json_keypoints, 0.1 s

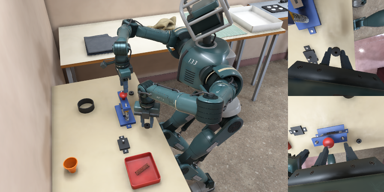R 443 -5 969, 0 0 -100, 5 -100 0, 50. L 381 179 868, 0 0 -100, -90 43 0, 28. Base. Camera 614 945 1691, -21 -74 -63, -96 28 -1
{"right": {"points": [443.1, -4.7, 1088.6, 440.6, 30.1, 968.5, 444.4, -40.2, 968.7]}, "left": {"points": [381.7, 179.0, 988.0, 359.5, 189.2, 868.1, 403.1, 168.6, 867.9]}, "base": [0.0, 0.0, 0.000]}

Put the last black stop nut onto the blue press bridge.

{"right": {"points": [422.9, -49.4, 1081.6, 416.5, -15.2, 961.5, 428.2, -84.6, 961.7]}, "left": {"points": [386.6, 171.9, 1012.0, 367.7, 179.5, 892.1, 404.7, 164.2, 892.0]}, "base": [0.1, 0.0, 0.000]}
